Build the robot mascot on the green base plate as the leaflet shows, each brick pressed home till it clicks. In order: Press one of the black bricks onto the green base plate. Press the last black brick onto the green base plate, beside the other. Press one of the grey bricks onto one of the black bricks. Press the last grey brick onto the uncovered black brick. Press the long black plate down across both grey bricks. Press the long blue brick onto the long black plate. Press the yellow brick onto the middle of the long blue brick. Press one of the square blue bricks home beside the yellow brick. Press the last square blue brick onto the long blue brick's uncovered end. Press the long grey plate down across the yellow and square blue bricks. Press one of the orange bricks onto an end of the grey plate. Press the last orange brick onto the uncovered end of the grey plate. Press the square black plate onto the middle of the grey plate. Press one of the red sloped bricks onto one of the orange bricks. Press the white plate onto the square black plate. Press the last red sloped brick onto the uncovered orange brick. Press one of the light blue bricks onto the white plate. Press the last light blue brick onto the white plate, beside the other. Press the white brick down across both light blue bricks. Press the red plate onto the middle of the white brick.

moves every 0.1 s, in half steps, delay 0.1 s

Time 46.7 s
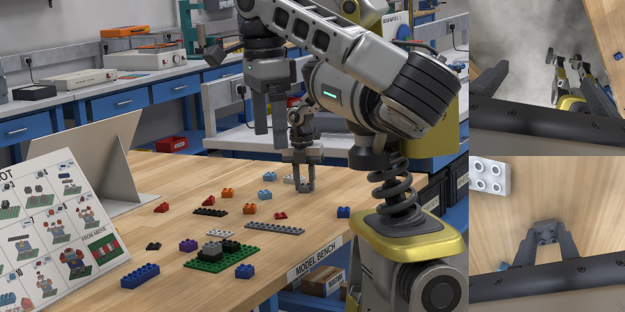C513 R539656791500600500594500466030e580554755 L509565550500600500479500598110e559543509

R493452486500496500500
R482442469500490500500e515470486
R467450441498484501500e513468485
R454464420498478501500e500468491
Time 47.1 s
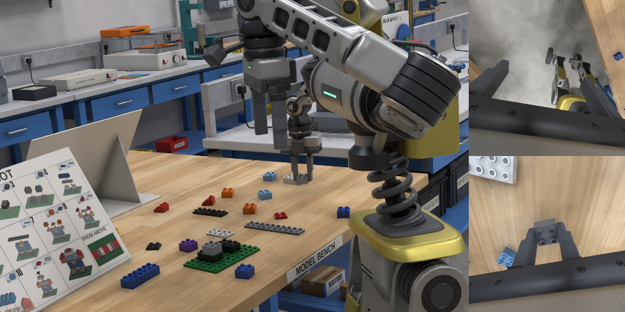C513 R536645786500600501596500470030e583547752 L509565550500600500479500598110e559543509

R449476409499474498500e490474498
R446480408499472498500e488486503
R444486407498472501500e482494509
R445488409498472501500
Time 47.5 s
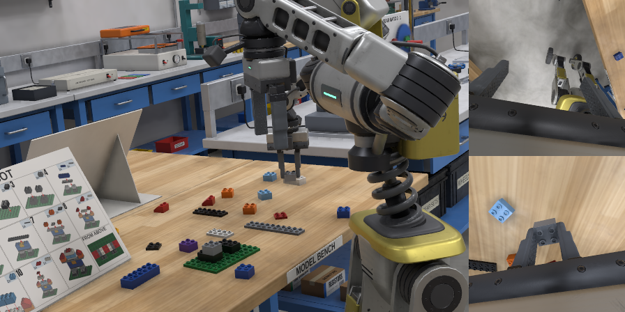C513 R525640767500600500599500489030e581543752 L509565550500600500479500598110e558543509

R442492408498472501500
R440494409500472500500
R439496412500470500500
R437498413500470500500e433530531
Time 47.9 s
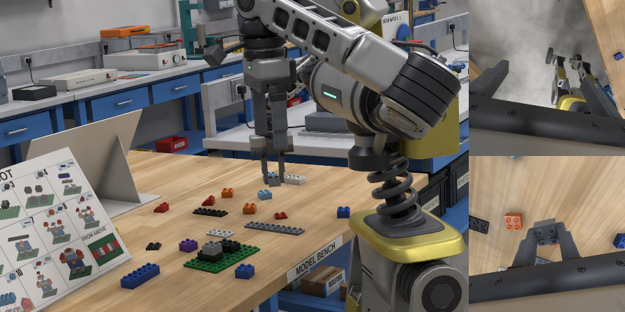C513 R512638747500600500599500510030e570544757 L509565550500600500479500598110e559543509

R436500413498468501500e423540529
R434502414498468501500
R437506413500468500500
R440508409500468500500
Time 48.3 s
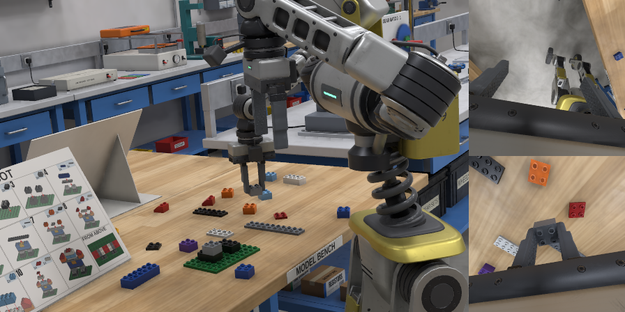C513 R499638729500600500594500533030e551552763 L509565550500600500479500598110e559543509

R447508406498466501500
R454508402498466501500
R466508399500468500500
R476506396500468500500
